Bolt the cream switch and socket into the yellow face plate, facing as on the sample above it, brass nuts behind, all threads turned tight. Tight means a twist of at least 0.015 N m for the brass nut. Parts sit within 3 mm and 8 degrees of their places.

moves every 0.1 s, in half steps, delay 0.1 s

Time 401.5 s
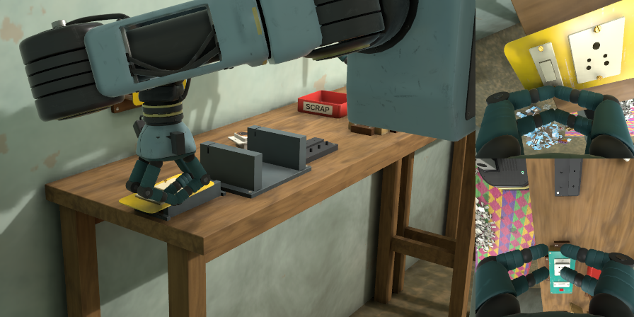C518 R565572621500600500421500561014t519485609i519515609m481515609r481485610e637518590 L474602507505600492587499549000t519506609i519494609m481495608r481505608e460534440

hold
hold
hold
hold
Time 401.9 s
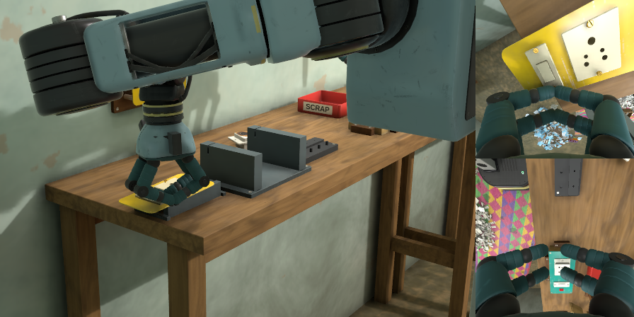C518 R565572621500600500421500561014t519485609i519515609m481515609r481485610e637518590 L474602507504600492589500546000t519506609i519494609m481495608r481505608e459534441

hold
Li500516486m500515486r500485486
L503502501t500495496i500508494m500508494r500492494
L502500499500498500500t500501500i500499500m500499500r500501500
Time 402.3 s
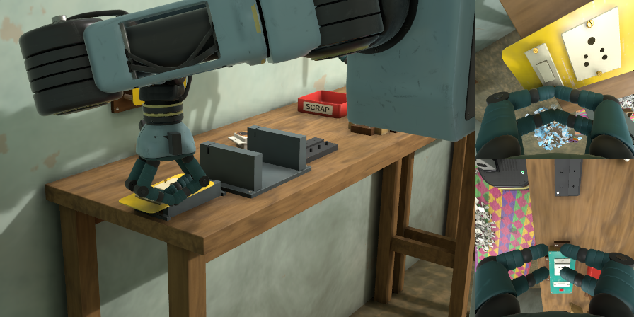C518 R565572621500600500421500561014t519485609i519515609m481515609r481485610e637518590 L474602507504600492589500546000t519506609i519493609m481495608r481505608e459534441

L503494501499486498500t500503500i500497500m500498500r500502500
L505490502499472498500t500505500i500495500m500495500r500505500
L504492500499474498500t500508500i500493500m500493500r500507500
L503496501m500493500r500507500
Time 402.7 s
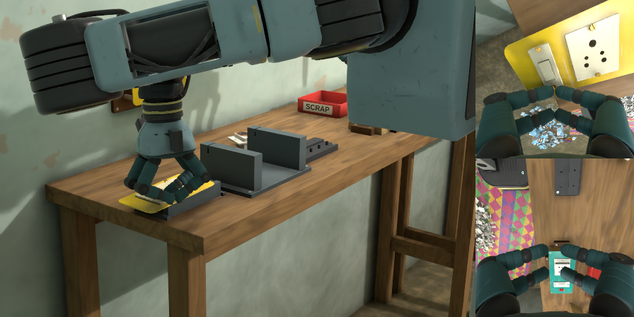C518 R565572622500600500421500561014t519485609i519515609m481515609r481485610e637518590 L474601507506599492584499554005t519510609i519489609m481491609r481509609e459534440

L503498501500492500500
hold
hold
hold
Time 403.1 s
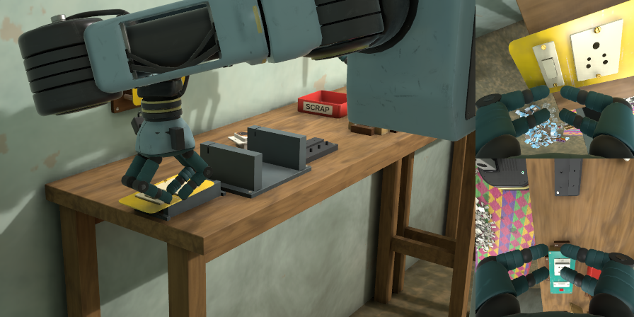C518 R565572621500600500421500561014t519485609i519515609m481515609r481485610e637518590 L474600507507599492582499557013t519515609i519486609m481486609r481514609e459533440

L508502508502454495500
L512502512505410491500
L512502519508374488500
L511502521508360488500
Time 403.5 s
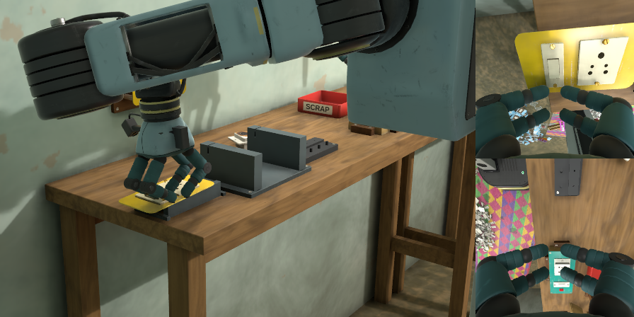C518 R565572621500600500421500561014t519485609i519515609m481515609r481485610e637518590 L475600508512599498555495583013t519515609i519486609m481486609r481514609e460535437

L508500523509356490500
L506500524508354492500
L501500523505354496500
L497500523503354497500e505504467
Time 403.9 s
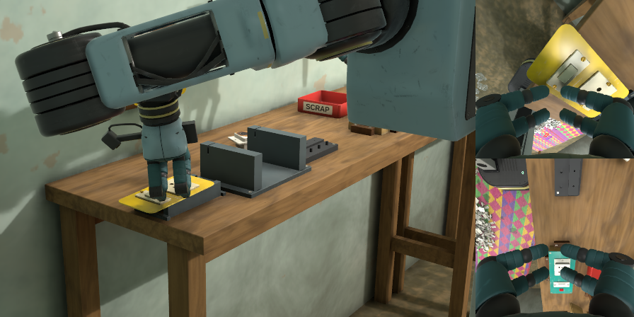C518 R565572621500600500421500561014t519485609i519515609m481515609r481485610e637518590 L476600512511598514468490594013t519515609i519486609m481486609r481514609e461537433

L492502521501352497500e504504474
L488502518500352496500e504504483
L485502515498352495500
L483500512496354491500
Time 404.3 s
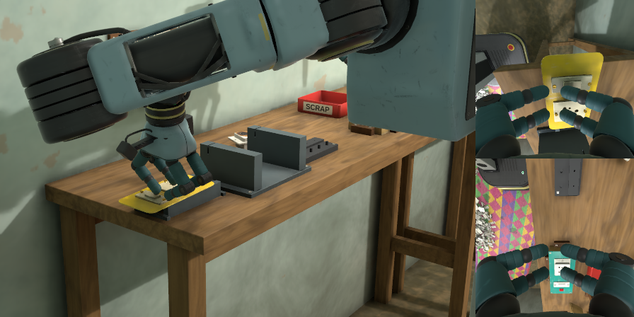C518 R565572621500600500421500561014t519485609i519515609m481515609r481485610e637519590 L473600515499598517409492541013t519515609i519486609m481486609r481514609e461539434

L481502506495354489500
L479502503496354486500
L480502498498352486500
L482502493500352485500
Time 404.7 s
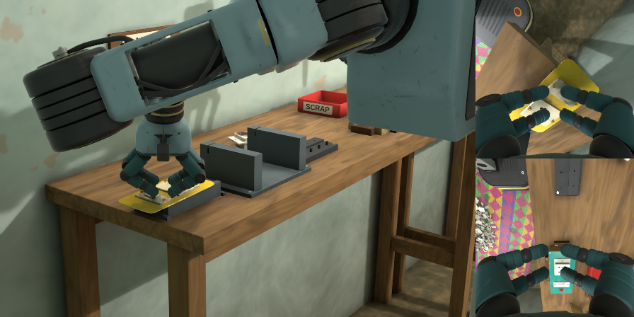C518 R565572621500600500421500561014t519485609i519515609m481515609r481485610e637519590 L469600515494599513408500462013t519515609i519486609m481486609r481514609e462542436

L484502488503352486500
L486504484505360487500e506508465
L492508486506388489500
L496512491506422493500
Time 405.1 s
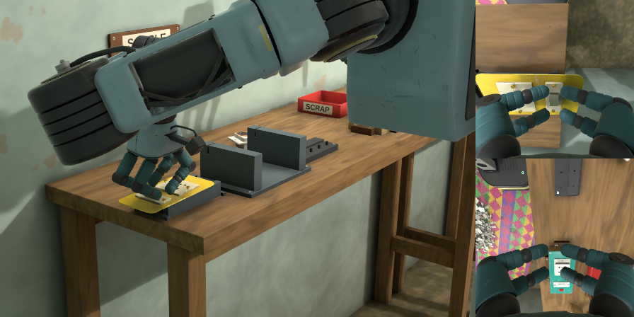C518 R565572621500600500421500561014t519485609i519515609m481515609r481485610e637519590 L467601513493599510451506413013t519515609i519486609m481486609r481514609e463545435

L498512496503456497500
L502508499
hold
hold
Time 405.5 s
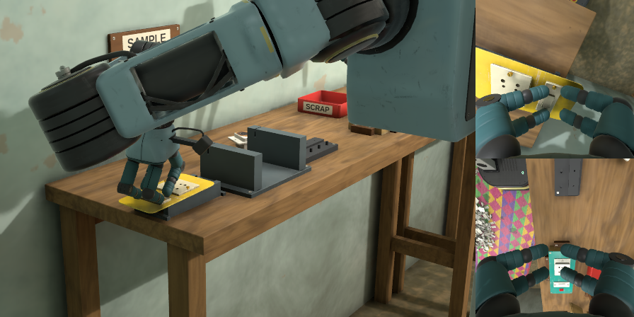C518 R565572621500600500421500561014t519485609i519515609m481515609r481485610e637519590 L466602512493599510469508405013t519515609i519486609m481486609r481514609e464546434

hold
hold
hold
hold
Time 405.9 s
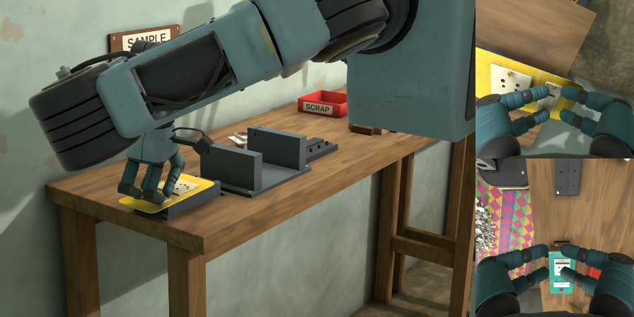C518 R565572621500600500421500561014t519485609i519515609m481515609r481485610e637519590 L466602512493599510469508405013t519515609i519486609m481486609r481514609e464546434

hold
hold
hold
hold
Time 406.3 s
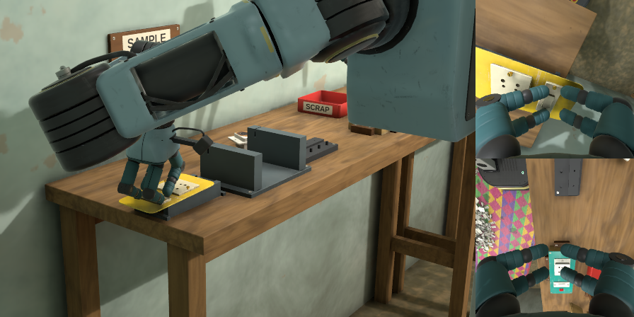C518 R565572621500600500421500561014t519485609i519515609m481515609r481485610e637519590 L466602512493599510469508405013t519515609i519486609m481486609r481514609e464546434

hold
Lt500499500i500501500m500501500r500499500
L503502503496498502500t500495500i500505500m500505500r500495500
L503502503494498501500e504504489
L503502503494500501500t500495500i500505500m500505500r500495500
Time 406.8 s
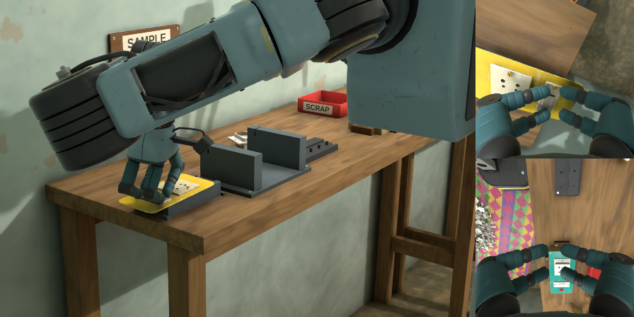C518 R565572621500600500421500561014t519485609i519515609m481515609r481485610e637519590 L466602512493599508469506405005t519510609i519489609m481489609r481511609e464546435

Lt500495500i500505500m500505500r500495500
L503502503498500501500t500495500i500505500m500505500r500495500
Lt500495500i500505500m500505500r500495500
L503502501t500496497i500506496m500506496r500494496
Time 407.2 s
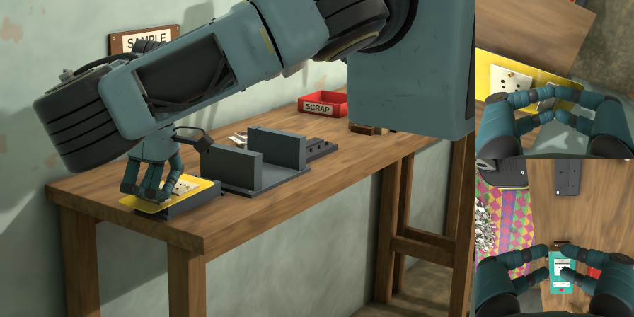C518 R565572621500600500421500561014t519485609i519515609m481515609r481485610e637518590 L466602512492599507469505405000t519506609i519493609m481493610r481506610e464547436

Lt500492493i500512489m500512489r500488489
L504504505t500489490i500516484m500516484r500484484
hold
Lt500489490
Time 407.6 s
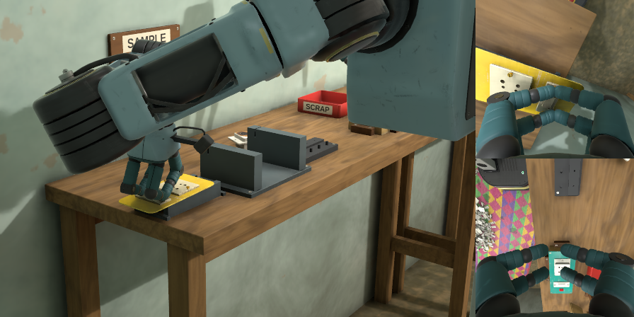C518 R565572621500600500421500561014t519485609i519515609m481515609r481485610e637518590 L466602513492599507469505405000t519506609i519494609m481495607r481505607e464547436

Li500516485m500515487r500485487
hold
hold
L508502509501526502500
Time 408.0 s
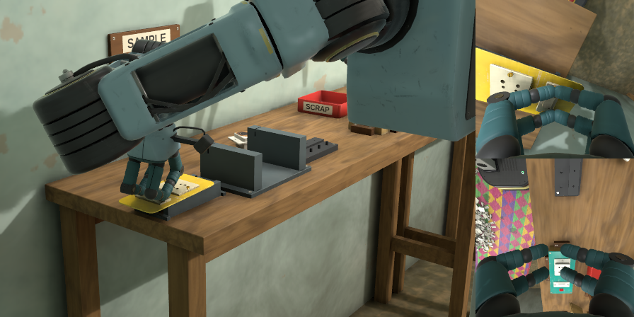C518 R565572621500600500421500561014t519485609i519515609m481515609r481485610e637518590 L466602513492599507469505405000t519506609i519494609m481495608r481505607e464547436

L511502515502554504500
L514502518502576504500
L515502520502584504500
L516502517502588504500
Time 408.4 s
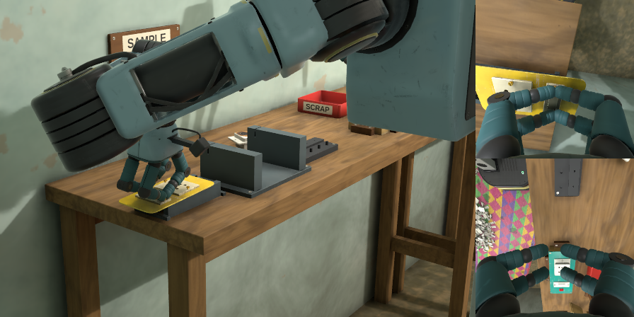C518 R565572621500600500421500561014t519485609i519515609m481515609r481485610e637518590 L468602514494599511435504425000t519507608i519494609m481495608r481505607e464546436

L516502517502584504500
L514502511502560504500
L511502510501534502500
hold
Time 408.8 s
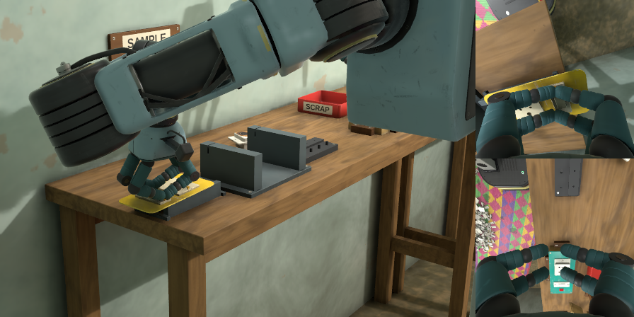C518 R565572621500600500421500561014t519485609i519515609m481515609r481485610e637518590 L469602515497599513414504449000t519507608i519494609m481495608r481505607e463545436

hold
hold
hold
hold
hold
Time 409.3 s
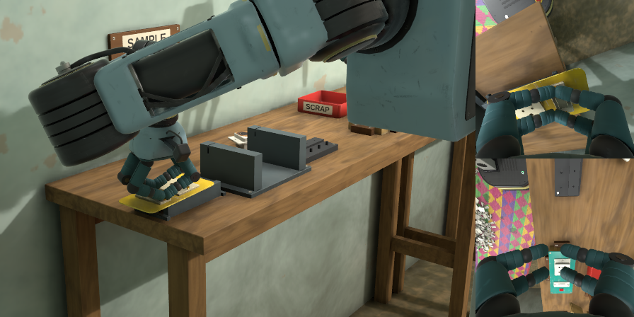C518 R565572621500600500421500561014t519485609i519515609m481515609r481485610e637518590 L469602515497599513414504450000t519507608i519494609m481495608r481505607e463545437

L507502506501508502500
L512502508501544506500
L519502509499588513500
L525502507501624517500
